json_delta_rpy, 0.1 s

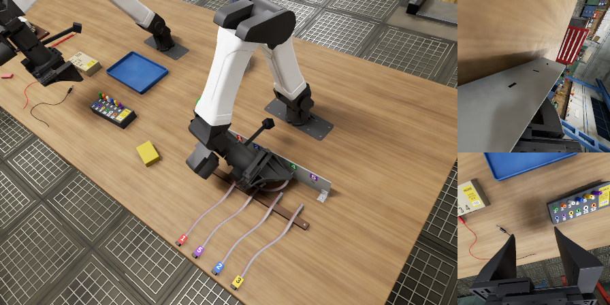R 398 -294 980, -7 2 -100, 2 100 2, 75. L 249 408 894, -10 86 -51, -5 50 86, 6. Camera 581 661 1584, -34 -48 -80, -68 72 -14

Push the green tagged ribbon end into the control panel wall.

{"left": {"position": {"x": -0.7, "y": 0.0, "z": 0.3}, "rotation": {"roll": 0.0, "pitch": -0.1, "yaw": 0.0}, "grip": 0.00}}
